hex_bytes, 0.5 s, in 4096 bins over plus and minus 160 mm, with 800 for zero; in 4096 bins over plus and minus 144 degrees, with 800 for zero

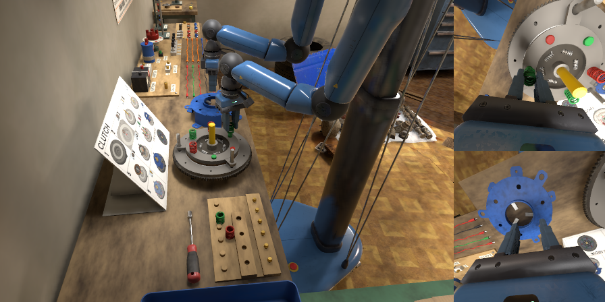R -49 577 1155, 0 100 0, -4 0 -100, 42. L 22 601 895, 1 100 -1, -89 0 -46, 24. Base. Camera 742, 1 63 78, 100 -1 0

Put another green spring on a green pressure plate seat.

8008008008008008008E27E680182B800800800D95800800800
